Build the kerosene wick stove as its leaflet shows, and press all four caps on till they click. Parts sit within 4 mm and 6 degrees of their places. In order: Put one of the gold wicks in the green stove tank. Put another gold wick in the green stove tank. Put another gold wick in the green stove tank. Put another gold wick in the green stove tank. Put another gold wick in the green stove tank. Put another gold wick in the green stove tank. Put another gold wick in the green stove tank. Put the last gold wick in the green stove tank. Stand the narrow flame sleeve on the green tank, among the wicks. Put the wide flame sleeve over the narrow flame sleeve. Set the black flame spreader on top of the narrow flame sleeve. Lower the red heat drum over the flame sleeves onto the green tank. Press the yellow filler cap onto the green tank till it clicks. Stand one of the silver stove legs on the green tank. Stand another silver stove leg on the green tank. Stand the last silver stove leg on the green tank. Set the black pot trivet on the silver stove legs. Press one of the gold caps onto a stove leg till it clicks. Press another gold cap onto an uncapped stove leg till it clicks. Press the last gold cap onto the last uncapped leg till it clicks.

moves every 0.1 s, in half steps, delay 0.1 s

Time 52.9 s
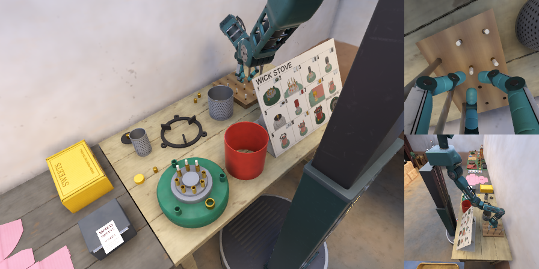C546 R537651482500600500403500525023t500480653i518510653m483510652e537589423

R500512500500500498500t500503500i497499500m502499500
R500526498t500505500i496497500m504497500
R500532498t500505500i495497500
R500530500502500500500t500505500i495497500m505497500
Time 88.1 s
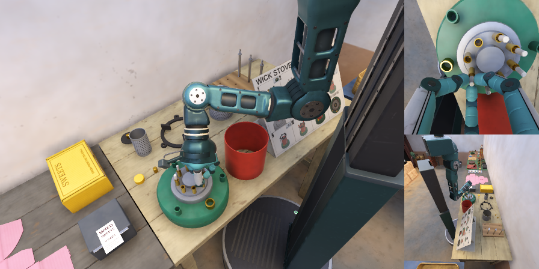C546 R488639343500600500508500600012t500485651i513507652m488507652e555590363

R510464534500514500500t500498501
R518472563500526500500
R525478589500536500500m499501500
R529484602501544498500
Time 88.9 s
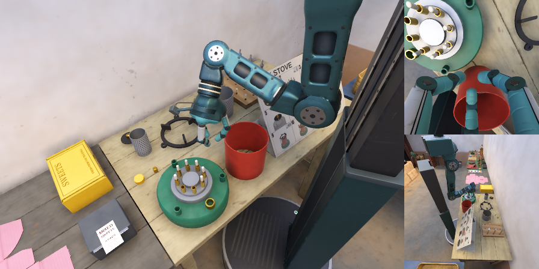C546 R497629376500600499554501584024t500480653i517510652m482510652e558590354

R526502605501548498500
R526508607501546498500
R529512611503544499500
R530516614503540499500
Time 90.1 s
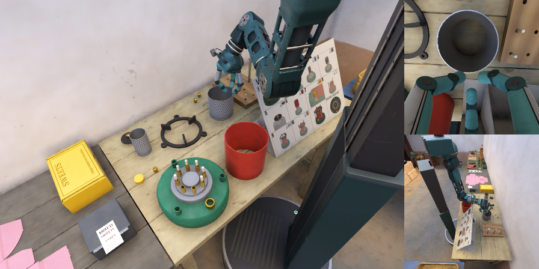C546 R519636448500600500599500510024t500480653i518510652m482510652e544587387

R537520599503544499500
R526542591501542498500
R514560579501538498500
R503558555503526499500
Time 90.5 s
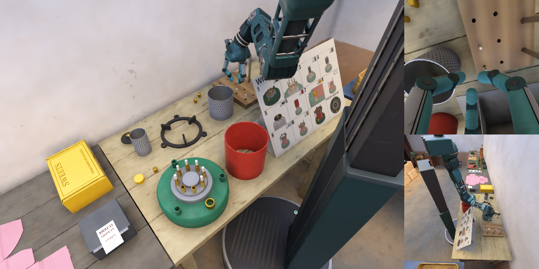C546 R527643468500600499598500478024t500480653i518510652m482510652e546582401

R499546533503516499500
R497526514
hold
hold
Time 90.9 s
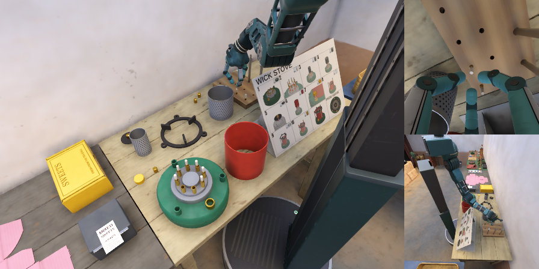C546 R527651475500600499595500468024t500480653i518510652m482510652e545580405

R498500499
hold
R500508500t500505500i496498500m504498500
R500522500
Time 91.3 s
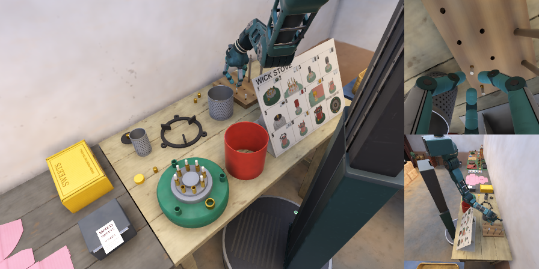C546 R527651475500600500595500468024t500480653i518510652m482510652e545580404

R500530500t500505500i496498500m504498500
R498532499502500501500t500505500i496498500m504498500
R498530499t500505500i496498500m504498500
R500528500t500505500i496498500m504498500
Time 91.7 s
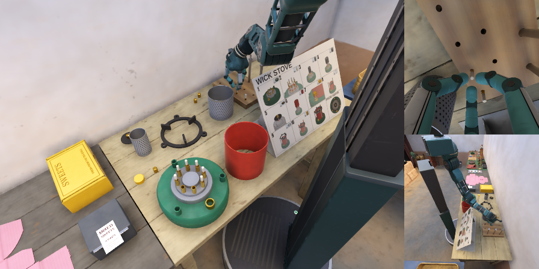C546 R527657475500600500595500468012t500487653i513507652m487507653e545579406

R501520503t500505500i496498500m504497500
Rt500505500i496497500m504497500
Rt500502498i497498498m503498498
R499500497t500506496i490495494m509495494
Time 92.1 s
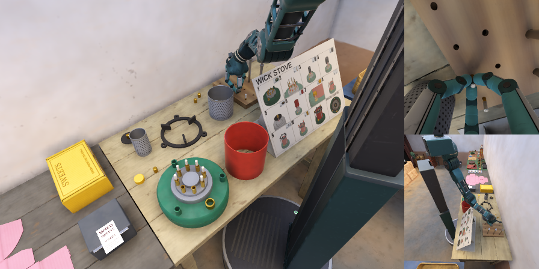C546 R527661475500600501595500468004t500492653i510506653m490506654e545578408

Rt500511493i485491490m515491490
Rt500512493i484491489m516491489
R500488500
R500468500
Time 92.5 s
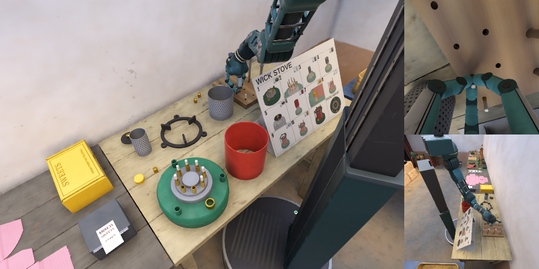C546 R527661475500600501595500468002t500493651i509505652m491505652e545578407

R501446494
R505430482500496500500
R507420459500492500500
R508416430498486499500
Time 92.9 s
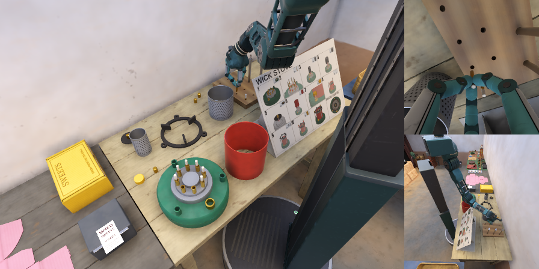C546 R527648472500600501595501470002t500493651i509505652m491505652e546583399

R504422408498482499500
R497434395498478499500
R484452389498478499500
R467468387497478501500
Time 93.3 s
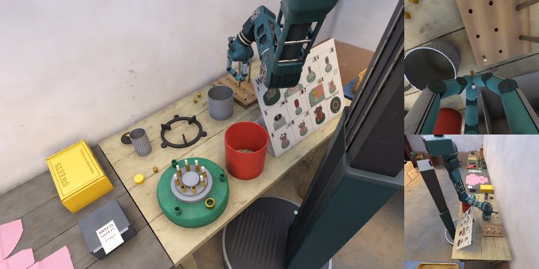C546 R527632452500600502599500484002t500493651i509505652m491505652e546589382

R450484390497476501500
R438496392498478499500
R432502394498478499500
R431500393497478501500
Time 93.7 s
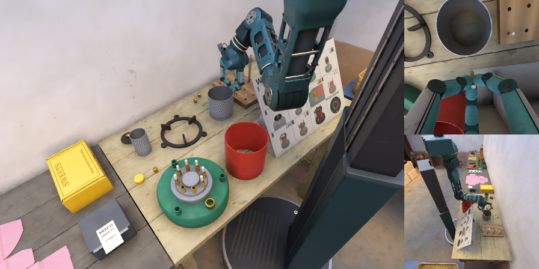C546 R516629429500600501600500500002t500493651i509505652m491505652e546591364

R432494394499480502500t500510495i484491490m516492490
R437488394499480502500
R440482393499480502500
R442480392497478501500
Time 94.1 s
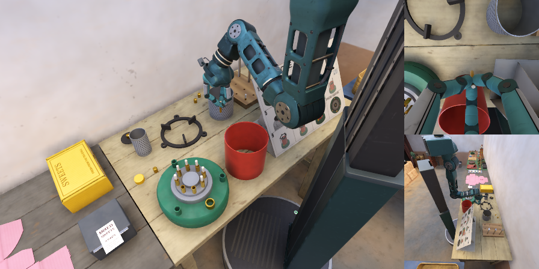C546 R504628409500600501599499514002t500493652i509505652m491505652e551591355

R448478391497478501500
R449478389499478502500m516492490
R452484386499480502500m516492490
R453490384497480501500m516492490
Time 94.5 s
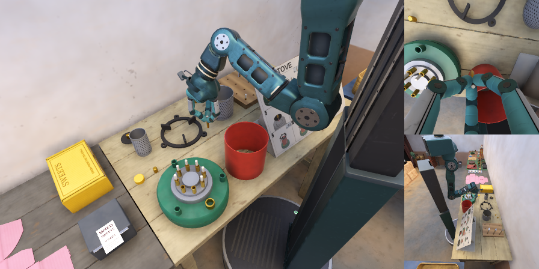C546 R491623382500600502595499531002t500493652i509505652m491505652e560590355

R456500384497480501500m516492490
R454510383497480501500i484492489m516493490
R454520387497480501500i484492489m516493490
R453530393497480501500i483492489m516493490
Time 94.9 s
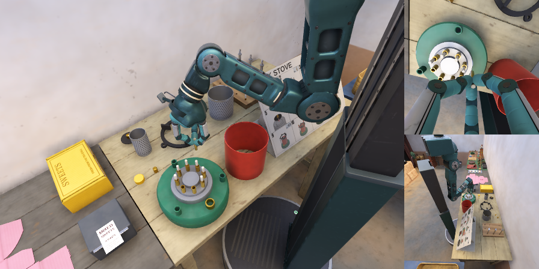C546 R482623357501600501589499545002t500493652i509505652m491505652e557590363

R458532410499484502500i484492490m516493490
R467528436499490502500i484492490m516493490
R480518463497494501500i484492490m516493490
R492508485i484492490m516493490
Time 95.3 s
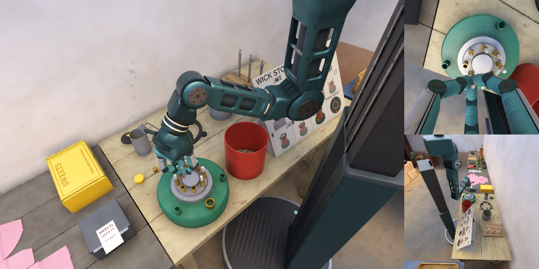C546 R474629340500600502584499554002t500493652i509505652m491505652e550591363

Ri483492490m516493490
Ri483492490m516493490
Ri483492490m516493490
R500508500i483492489m516493490
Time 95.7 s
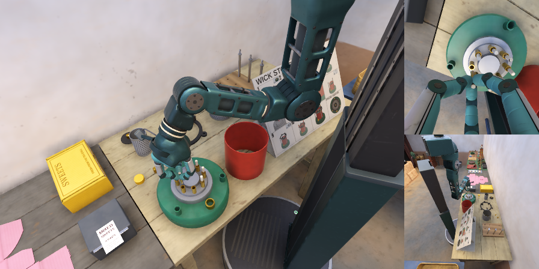C546 R474630339500600500584500555002t500493652i509505652m491505652e550591363

R498524499i483492489m516493490
R498534499499500502500i483492489m516493490
R500532500i483492490m516493490
R500532500i483492490m516493490
